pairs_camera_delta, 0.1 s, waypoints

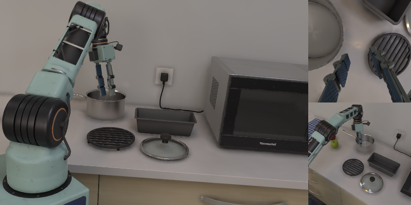R -190 -48 1342, 12 97 19, 73 4 -68, 46. Camera 537, 9 -95 -31

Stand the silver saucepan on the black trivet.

position x=+22 y=-25 z=+29 rotation rx=+7.7 ry=+6.1 rz=+13.6
